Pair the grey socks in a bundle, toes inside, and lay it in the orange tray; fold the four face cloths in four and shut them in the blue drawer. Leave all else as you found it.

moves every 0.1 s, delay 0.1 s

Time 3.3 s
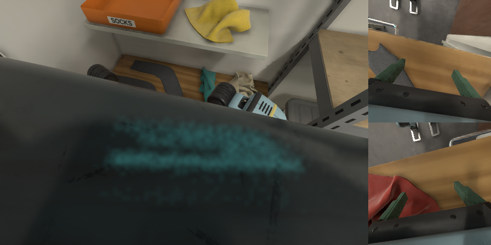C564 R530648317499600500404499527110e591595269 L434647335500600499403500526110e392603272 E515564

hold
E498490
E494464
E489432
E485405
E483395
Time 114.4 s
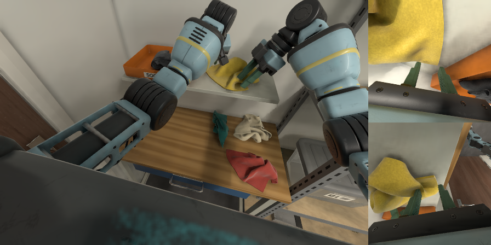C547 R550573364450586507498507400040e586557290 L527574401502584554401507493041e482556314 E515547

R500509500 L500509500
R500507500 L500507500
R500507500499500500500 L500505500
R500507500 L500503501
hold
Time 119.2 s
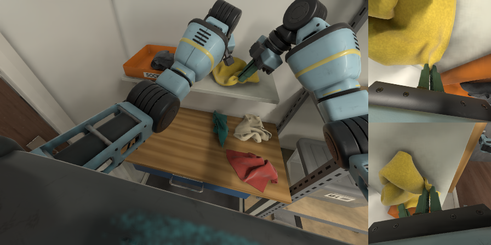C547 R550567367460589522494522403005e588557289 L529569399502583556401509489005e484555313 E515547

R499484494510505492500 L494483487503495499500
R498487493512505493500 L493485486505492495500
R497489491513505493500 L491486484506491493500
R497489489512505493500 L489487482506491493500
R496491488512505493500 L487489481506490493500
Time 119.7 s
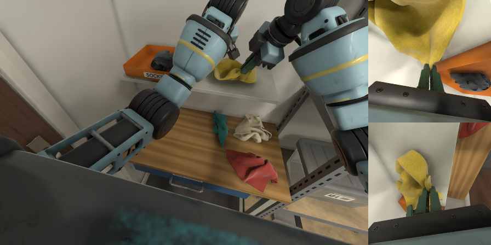C547 R549559363477586545490544411005e593561287 L525559390500577564404518478005e483565312 E515547

R496492488512505493500 L486491481505490493500
R496495488512505494500 L485494481505491492500
R497496489511505494500 L485497481505491491500
R496499489510504495500 L485500481504492489500
R495499488509503497500 L484500481504493488500e493523493
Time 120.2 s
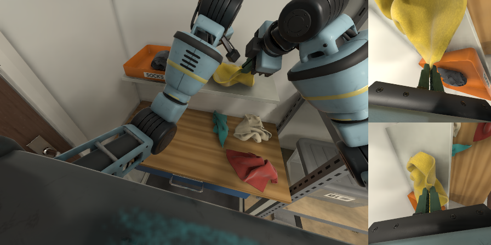C547 R547555356492575565488564424005e597566284 L517555379500570571413535465005e481577308 E515547

R494500488508503499500 L481501481503493487500
R494500489507503499500 L480501482503493486500
R494501489507502498500 L479501482503493486500
R494501489508502498500 L478501482503493487500
R494501490508503498500 L477502483503493487500
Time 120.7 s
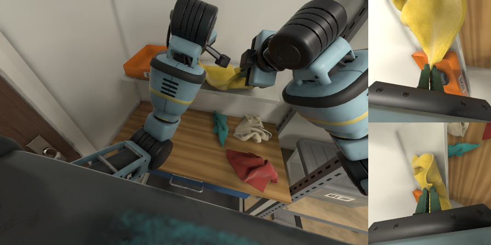C547 R544555349498564576487576436005e598570282 L507554369508564577430558459005e478589303 E515547

R493501491508503498500 L477502485504493486500
R492501491508503498500 L477501487504493486500
R492502492507503498500 L477501488503493487500
R490504494505501499500 L478504490502494489500
R488506495 L477507492502494492500e491514492
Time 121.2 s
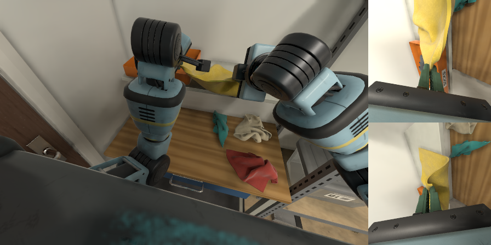C547 R540555345505552585486585449005e597573281 L494555361513556582453576456005e475599296 E515547

R484510497501500500500 L475510494501494493500e488515492
R480513498 L474513495501494493500
R478515499501500499500 L474515496501494493500
R478517499501500499500 L474518496501493493500
R478518499501500500500 L476518497502494494500
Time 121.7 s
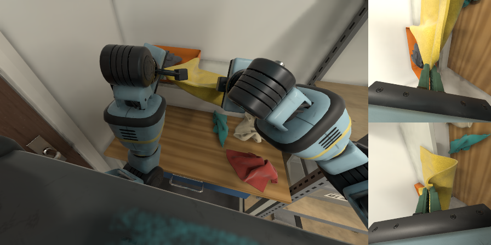C547 R530562343505551586487586450005e590576283 L480562357511552585469583453005e470608289 E515547

R479518499501500500500 L478519498501494494500
R481519499500500500500 L478519498500495495500
R482519499499499501500 L480520498498497496500
R483521498498500501500 L481522498497498497500
R484523498498500500500 L482522499498498497500
